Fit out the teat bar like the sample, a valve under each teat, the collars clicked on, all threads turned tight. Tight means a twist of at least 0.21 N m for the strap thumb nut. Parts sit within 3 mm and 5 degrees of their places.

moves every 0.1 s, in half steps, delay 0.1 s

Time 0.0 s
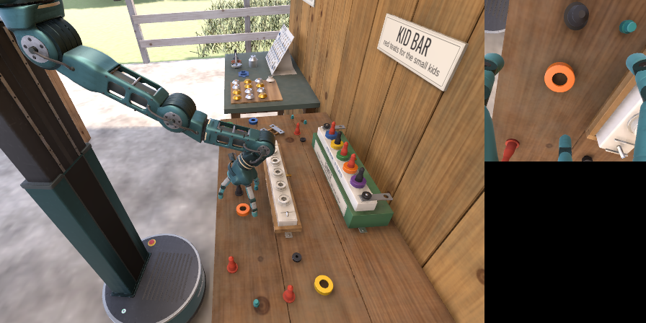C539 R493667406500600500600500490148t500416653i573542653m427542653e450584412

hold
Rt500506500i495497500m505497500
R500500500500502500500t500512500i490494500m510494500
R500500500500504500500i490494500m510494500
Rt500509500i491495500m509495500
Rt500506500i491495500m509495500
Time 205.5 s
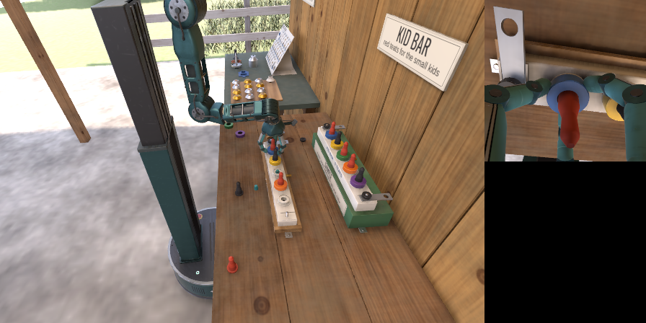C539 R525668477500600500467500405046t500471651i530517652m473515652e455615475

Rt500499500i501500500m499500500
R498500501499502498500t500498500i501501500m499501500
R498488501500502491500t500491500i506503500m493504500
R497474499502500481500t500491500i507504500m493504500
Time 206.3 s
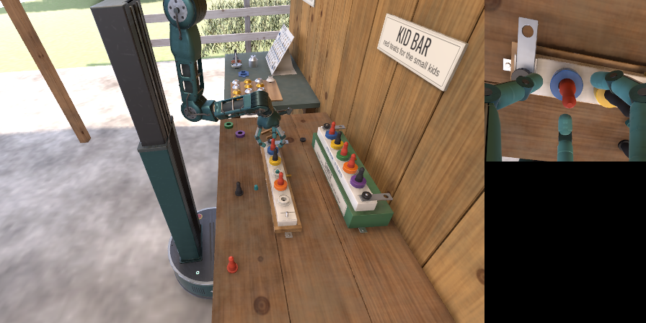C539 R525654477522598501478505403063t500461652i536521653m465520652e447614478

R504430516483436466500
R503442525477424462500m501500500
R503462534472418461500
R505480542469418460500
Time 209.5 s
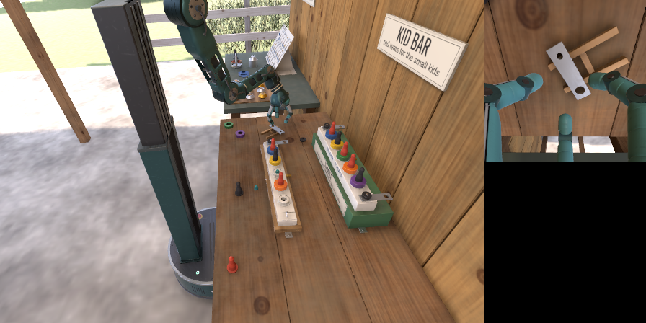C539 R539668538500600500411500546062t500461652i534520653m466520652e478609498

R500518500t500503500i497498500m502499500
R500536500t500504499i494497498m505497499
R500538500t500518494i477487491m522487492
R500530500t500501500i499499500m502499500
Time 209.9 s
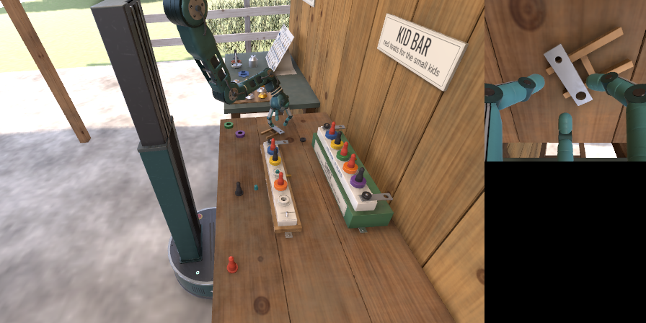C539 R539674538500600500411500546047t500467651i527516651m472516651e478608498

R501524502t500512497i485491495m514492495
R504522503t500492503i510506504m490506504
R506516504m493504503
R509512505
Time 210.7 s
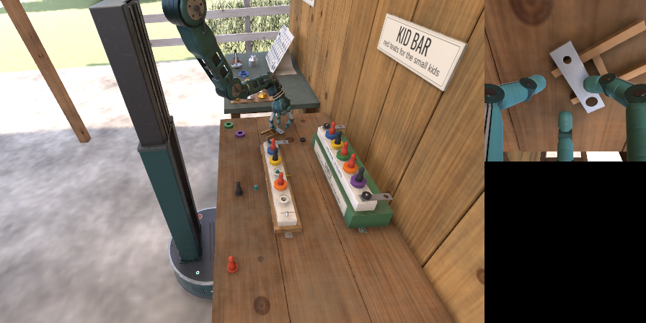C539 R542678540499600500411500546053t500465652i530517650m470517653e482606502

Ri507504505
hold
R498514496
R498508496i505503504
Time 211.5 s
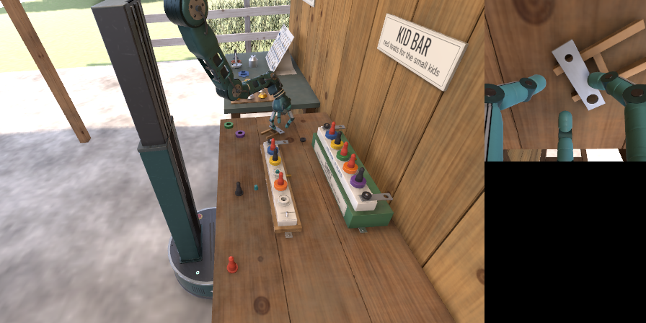C539 R541676539499600500411500546057t500465652i535520655m470517653e481607501

R482494491i496498498
R488500493
Ri496498498
hold
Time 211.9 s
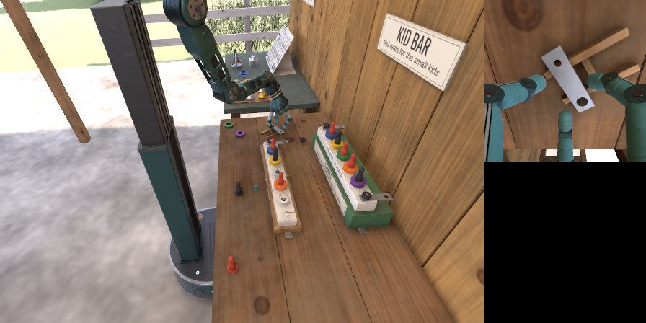C539 R539676538500600500411500546054t500465652i532518653m470517653e478608499

hold
hold
R501500497
R504508498
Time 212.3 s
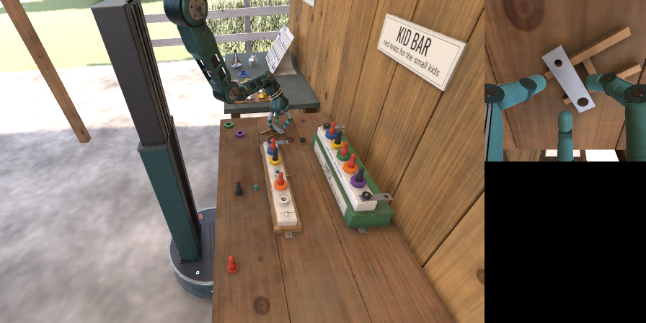C539 R539676538500600500411500546053t500465652i531518653m470517653e478608499

R504516500
R508516503
R510514506
R511508508
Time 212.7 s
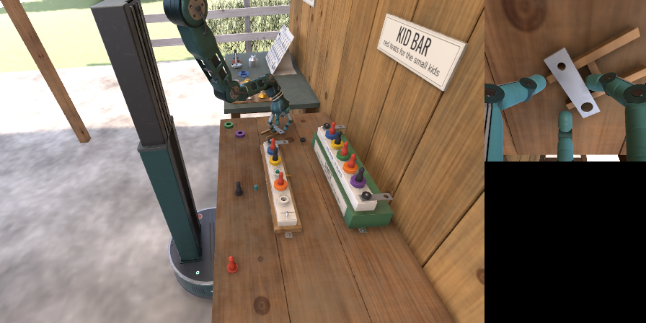C539 R540679538500600500411500546053t500465652i531518653m470517653e480607500

R513502509
hold
hold
hold
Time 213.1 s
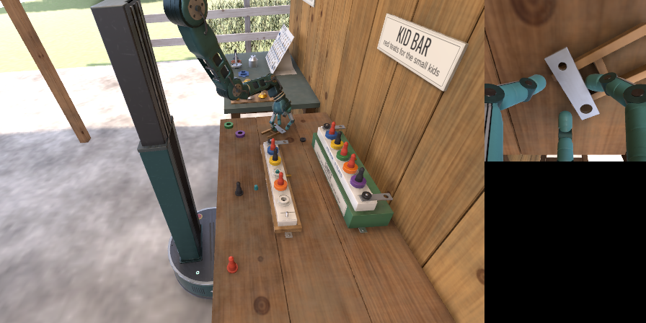C539 R542679540500600500411500546053t500465652i531518653m470517653e482606502

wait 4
Rt500505500i495497500m505497500
hold
hold
Rt500505500i495497500m505497500
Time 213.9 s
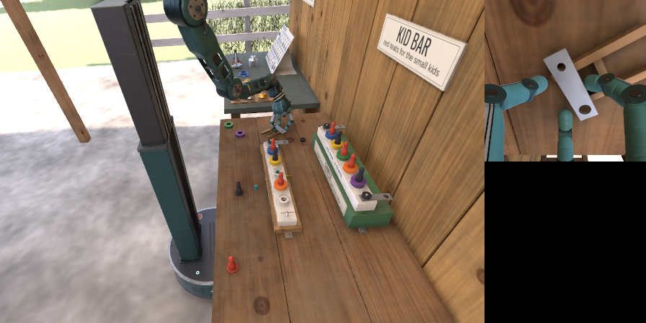C539 R542679540500600500411500546045t500469652i528516653m474515653e482606502

Ri495497500m505497500
Rt500504500i495497500m505497500
Rt500504500i499500499m505497499
Rt500504500i500500499m505497499
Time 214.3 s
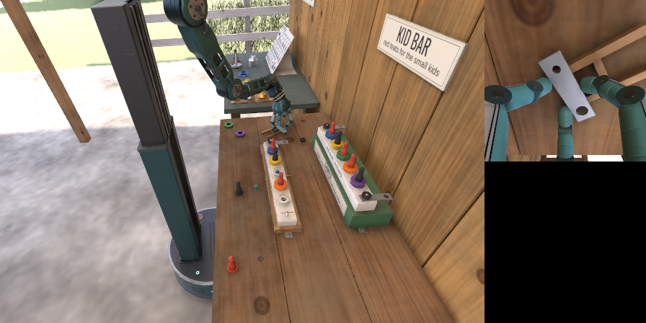C539 R542679540500600500411500546036t500474652i524514653m478513653e482606502

Rt500501500i496498499m503498499
Rt500503498i491495497m506497497
Rt500506497i487492495m509495495
Rt500507497i486492494m510494495
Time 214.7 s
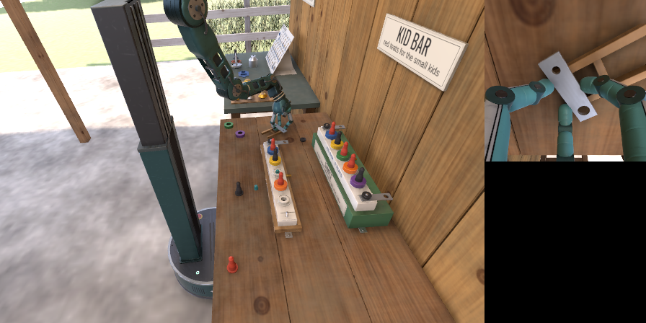C539 R542679540500600500411500546032t500476652i524514653m481511652e482606502

R500494500
R500486500
R498470501
R500452500
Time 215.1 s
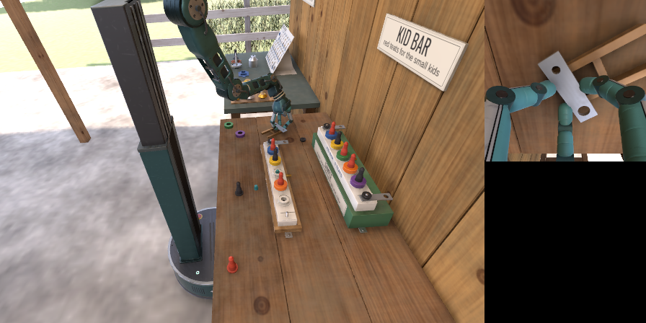C539 R542677540500600500411500546029t500479651i524514653m483510651e481607501

R500444500
R500446500
R500462500
hold
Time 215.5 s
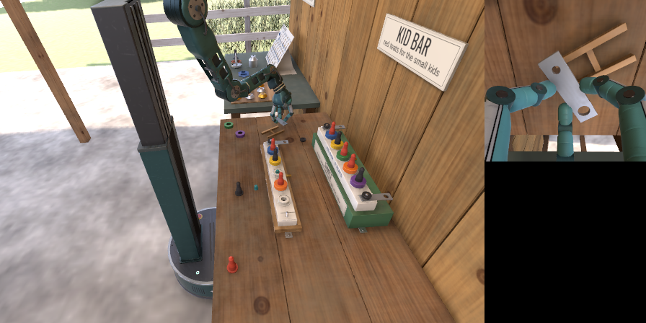C539 R542666540500600500411500546029t500479651i524514653m483510651e480607500

hold
R500500500
hold
R501490493500502500500
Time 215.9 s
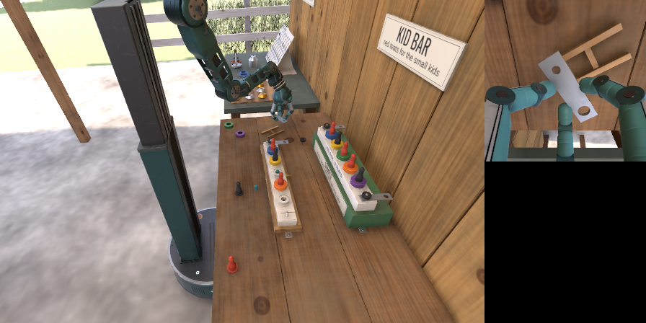C539 R542665540500600500411500546029t500479651i524514653m483510651e480607500

R503474483500506500500
R508462462500514500500
R513456440500524500500
R515464421500530500500
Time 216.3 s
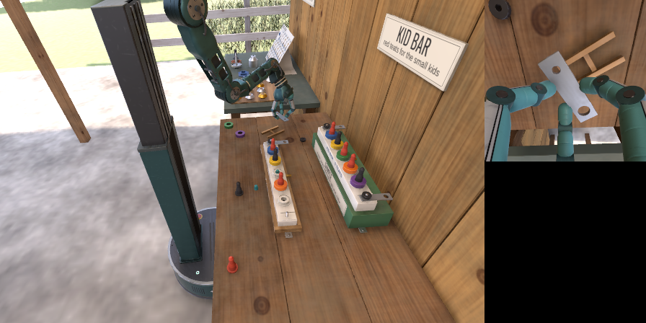C539 R544658532500600500417500555029t500479651i524514653m483510651e480608497

R516482412500534500500
R516496407498536501500
R514498406498536501500
R511500405498538501500
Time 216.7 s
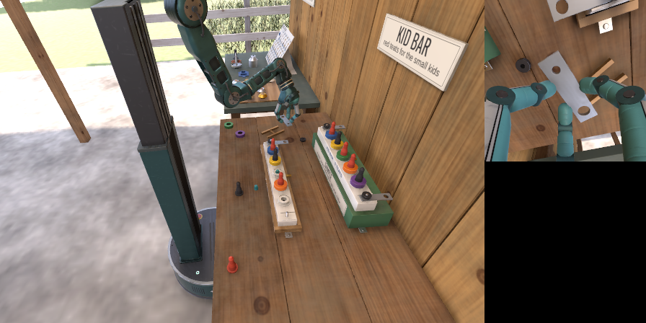C539 R547655512500600500434499575029t500479651i524514653m483510651e480610490

R510500408500538500500
R510500408499536498500
R507500405497536499500
R505500406498536501500
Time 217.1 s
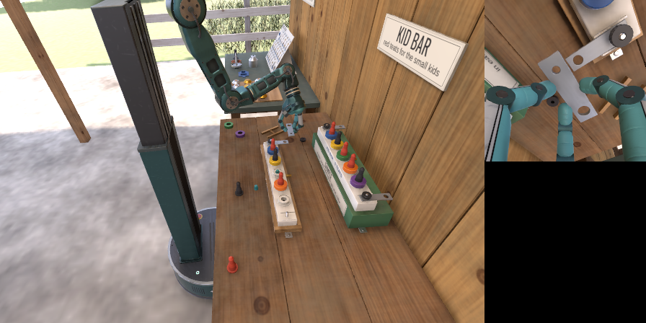C539 R549656491500600500458500591029t500479651i524514653m483510651e481610484

R503498407498536501500
R503498407498536501500
R501500408500536500500
R499500409500536500500
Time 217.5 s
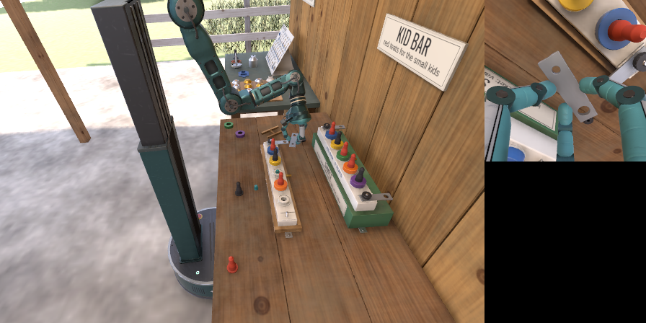C539 R550655470500600501485499599029t500479651i524514653m483510651e483610479

R497500408497536499500
R496498406497538499500
R494498407498538501500
R495498409498536501500
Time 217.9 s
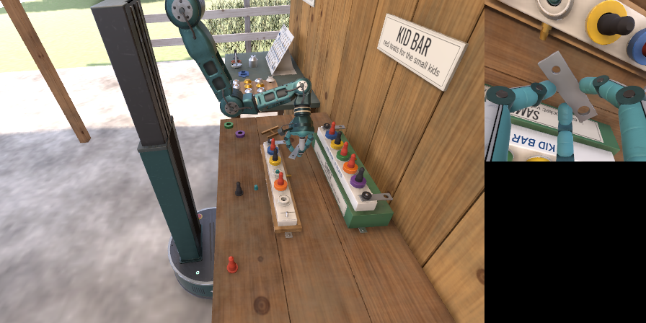C539 R549655449500600500514500599029t500479651i524514653m483510651e486609472

R492500408498536501500
R490500407500536500500
R488500408500536500500
R486498409498536501500
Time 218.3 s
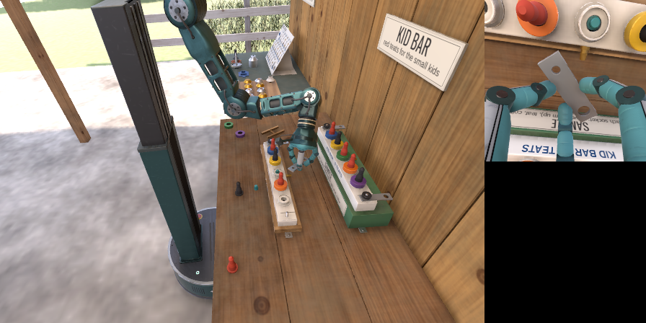C539 R547656429500600501540499591029t500479651i524514653m483510651e491606464

R483498408498536501500
R483498408498536501500
R483500408499536498500
R481500407499538498500
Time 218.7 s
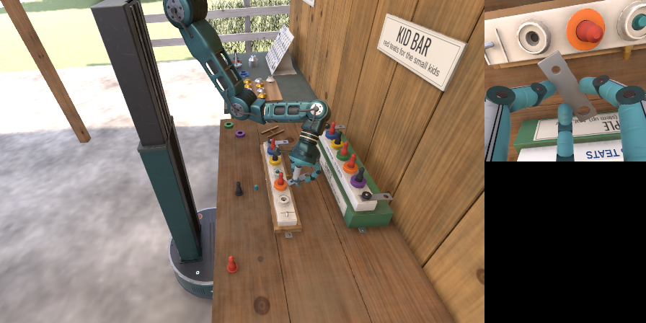C539 R543656408500600501564499577029t500479651i524514653m483510651e496601453

R479498408498538501500
R478498415498534501500
R479498426500528500500
R484508445500522500500
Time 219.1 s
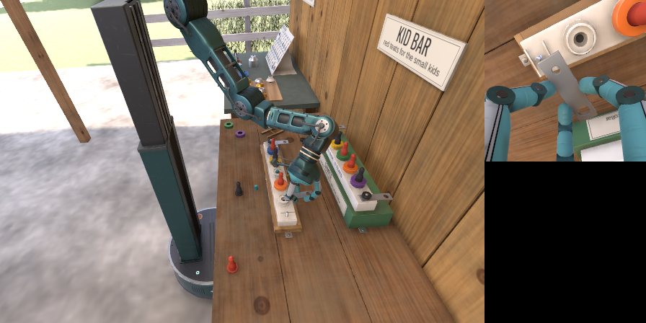C539 R538656389500600501582500558029t500479651i524514653m483510651e501593440

R491522469498514501500
R497532486
R500530496
R500522500
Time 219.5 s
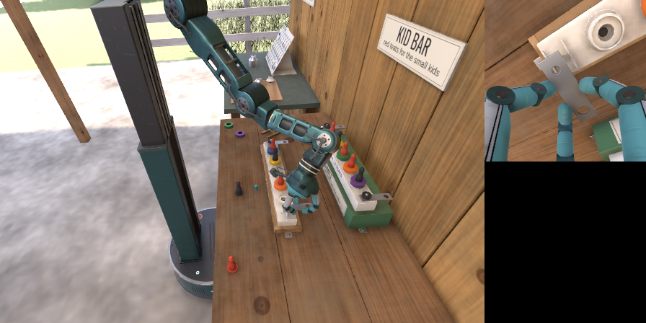C539 R537662385500600500585500552029t500479651i524514653m483510651e503588435

hold
hold
R500500500
hold
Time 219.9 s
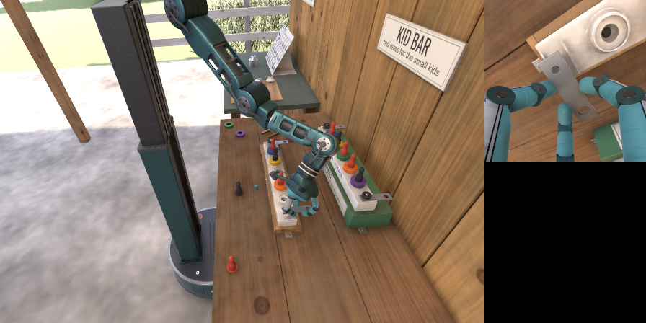C539 R537663385500600500585500553029t500479651i524514653m483510651e504588435

hold
R501502502
R502506504
R502506504
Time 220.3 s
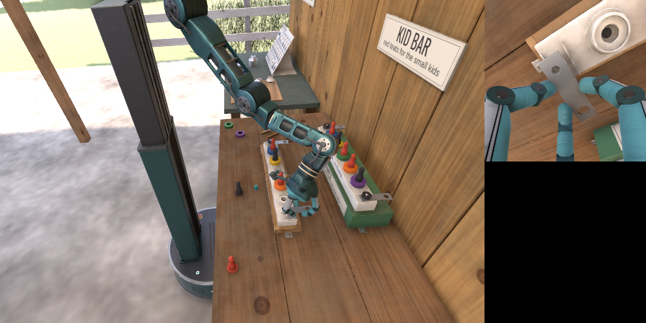C539 R537664385500600500585500553029t500479651i524514653m483510651e504588435

R501504502
R500502500
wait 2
R498502501
R498506501
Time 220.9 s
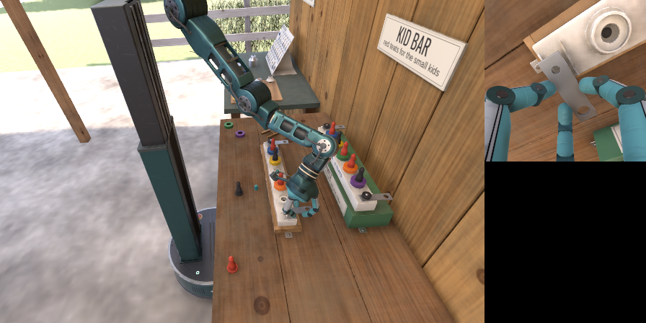C539 R538664385500600500585500553029t500479651i524514653m483510651e504587435

R498506501
R498504501
R499502498
R501500497
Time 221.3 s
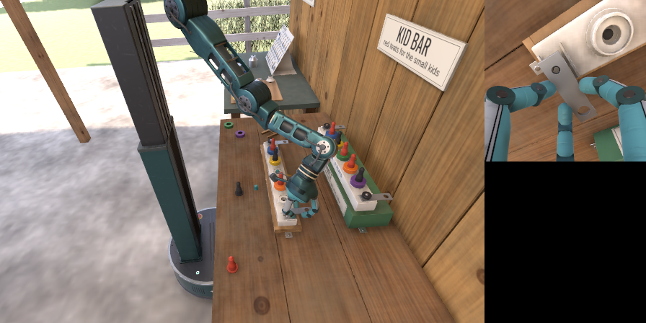C539 R537666385500600500585500553029t500479651i524514653m483510651e504587435

hold
R504500500
R503500501
R499500503
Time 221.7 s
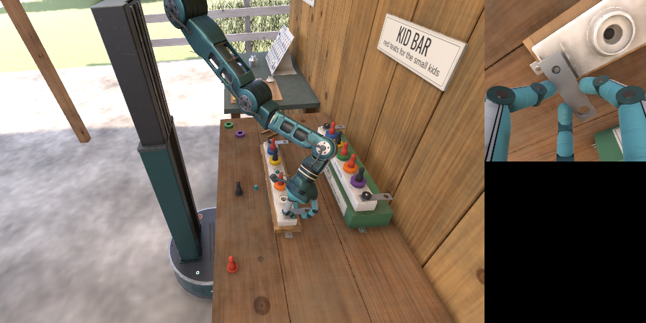C539 R538666385500600500585500552029t500479651i524514653m483510651e505586434

R499502503
R500504500
hold
hold
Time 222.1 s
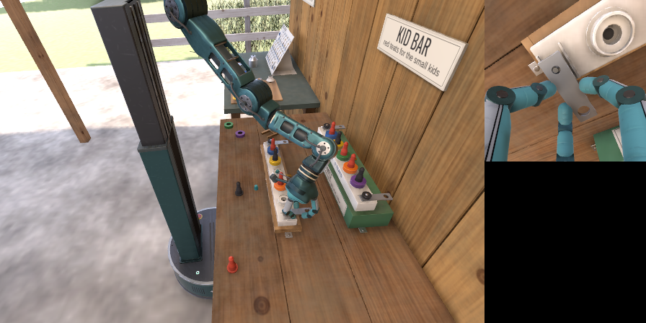C539 R538667385500600500585500553029t500479651i524514653m483510651e505586434

hold
R497506499
R497512499
R498508501500502500500
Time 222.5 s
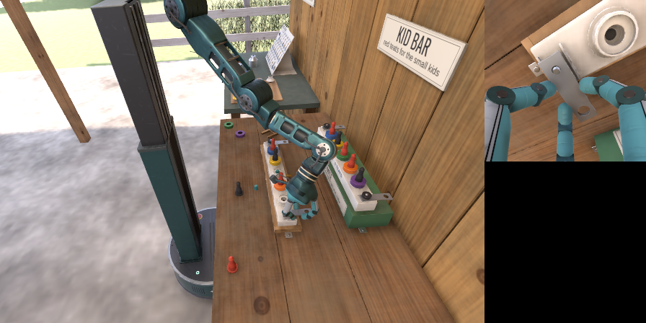C539 R537668385500600500585500553028t500479651i524514653m483510651e506585434

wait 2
Ri487492495m507496497
Rt500499500i492495497m502499499
R500500500t500490501i502501499m491505501
Rt500484502i508505500m484509502
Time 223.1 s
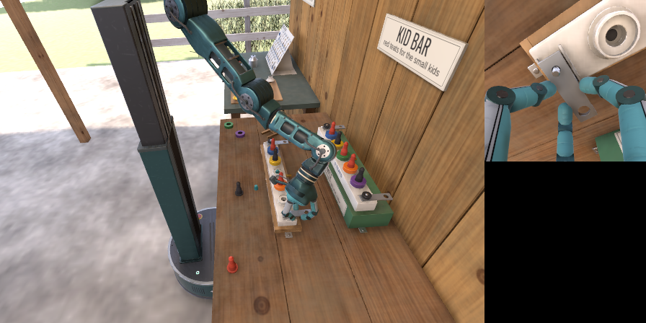C539 R537668385500600500585500552030t500478651i524514653m483510651e506585433

Rt500484501i509505499m484509501
Rt500490501i508505500
Rt500496500i504502500m495503500
Rm499501500
